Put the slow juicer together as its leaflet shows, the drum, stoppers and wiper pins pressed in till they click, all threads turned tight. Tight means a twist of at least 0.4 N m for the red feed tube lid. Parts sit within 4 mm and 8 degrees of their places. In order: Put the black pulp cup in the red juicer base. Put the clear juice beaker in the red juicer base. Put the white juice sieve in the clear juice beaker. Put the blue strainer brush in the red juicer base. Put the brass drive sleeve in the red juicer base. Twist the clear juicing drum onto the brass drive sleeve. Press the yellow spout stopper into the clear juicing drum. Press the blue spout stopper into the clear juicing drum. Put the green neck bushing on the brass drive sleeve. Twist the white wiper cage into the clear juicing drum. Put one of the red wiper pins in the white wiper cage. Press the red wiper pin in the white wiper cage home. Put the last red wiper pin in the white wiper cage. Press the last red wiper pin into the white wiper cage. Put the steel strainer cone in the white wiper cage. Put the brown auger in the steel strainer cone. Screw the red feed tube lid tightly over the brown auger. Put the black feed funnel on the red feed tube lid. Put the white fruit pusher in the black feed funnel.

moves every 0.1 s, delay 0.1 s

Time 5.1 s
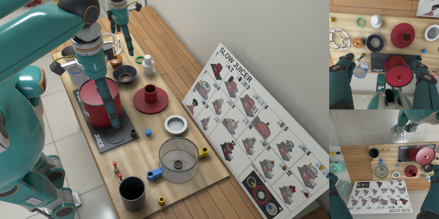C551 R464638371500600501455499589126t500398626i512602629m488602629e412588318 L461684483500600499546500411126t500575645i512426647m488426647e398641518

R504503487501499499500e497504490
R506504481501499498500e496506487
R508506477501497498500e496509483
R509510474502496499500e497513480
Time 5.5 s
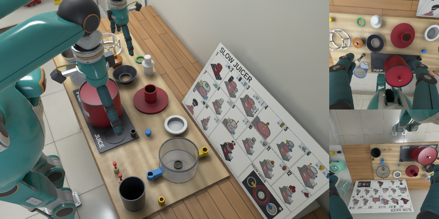C551 R466639365502600502453499588126t500398626i512602629m488602629e411591312 L461684483500600499546499411126t500575645i512426647m488426647e398641518

R509513471502496499500e497516477
R509517470501494498500e499518476
R508521471501492499500e500520476
R508526474501490500500e503523477
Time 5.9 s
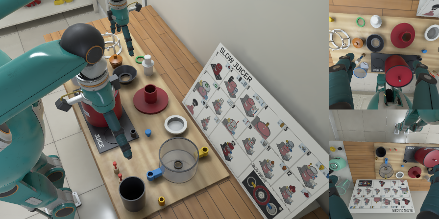C551 R471647351504600506444497583126t500398626i512602629m488602629e410599301 L461683483500600499546499411126t500575645i512426647m488426647e398640518

R508530479501489500500e507525479
R508532485501487500500e509526481
R507534490500484500500e513527483
R506536495499482501500e516527487
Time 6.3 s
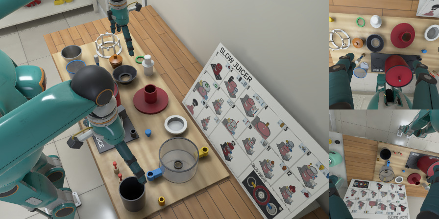C551 R474660344502600508431496572126t500398626i512602629m488602629e415611293 L461684483500600499546499411126t500575645i512426647m488426647e398641518

R506534501499482501500e518525491
R505534506499481501500e520523494
R504530510499480500500e519520496
R502528512498480500500e520517500
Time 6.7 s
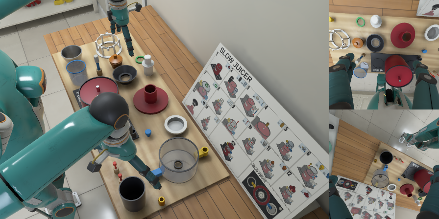C551 R476675345499600507413495548126t500398626i512602629m488602629e423621290 L462683483500600499546500411126t500575645i512426647m488426647e398640518

R502525513497481500500e520514503
R502520513498482499500e517511504
R501516513498484499500
R500514511498486499500
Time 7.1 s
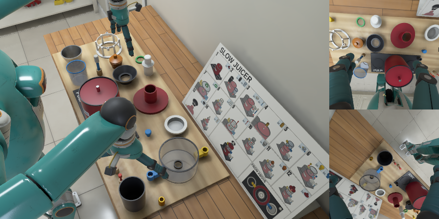C551 R477685351498600503402497521126t500398626i512602629m488602629e431626292 L462684483500600499546500411126t500575645i512426647m488426647e398640518

R500511509498489499500
R500507507498492499500
R500504504499495499500
R500502502500498500500
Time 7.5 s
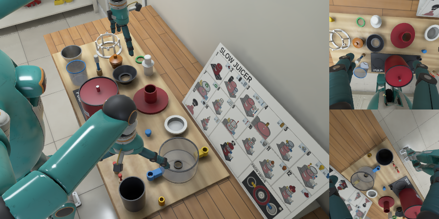C551 R477689355499600500400499506126t500398626i512602629m488602629e435628293 L462684483500600499546500411126t500575645i512426647m488426647e398641518

hold
hold
R500501500t500501501i500499501m500499501 L499499501t500499500i500501500m500501500
R500509500t500509508i500489506m500489506 L493493504500502500500t500491500i500509500m500509500
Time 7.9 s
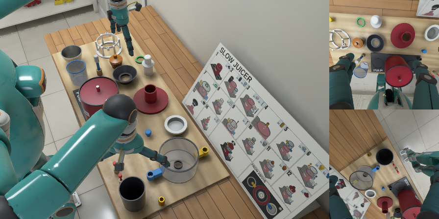C551 R477690355499600500400499505126t500398626i512602629m488602629e435628293 L461684483500600499546500411126t500575645i512426647m488426647e398641518

R500520500t500512510i500487508m500487508 L486489509500505500500t500488500i500512500m500512500e487488511
R500530500t500512510i500488507m500488507 L474494517500509500500t500489500i500511500m500511500e475487521
R500537500t500512509i500489507m500489507 L464503523500512500500t500496501i500501500m500501500
R500538500t500511508i500487509m500487509 L459510526500513500500t500488502i500509502m500509502
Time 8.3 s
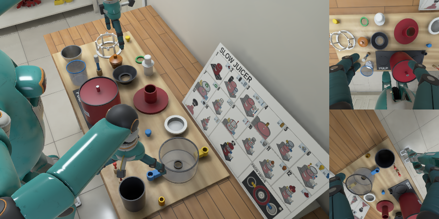C551 R477702355499600500400499505126t500411637i512589637m488589637e437631293 L450682490500600500535500406108t500563646i512438647m488438647e387637526

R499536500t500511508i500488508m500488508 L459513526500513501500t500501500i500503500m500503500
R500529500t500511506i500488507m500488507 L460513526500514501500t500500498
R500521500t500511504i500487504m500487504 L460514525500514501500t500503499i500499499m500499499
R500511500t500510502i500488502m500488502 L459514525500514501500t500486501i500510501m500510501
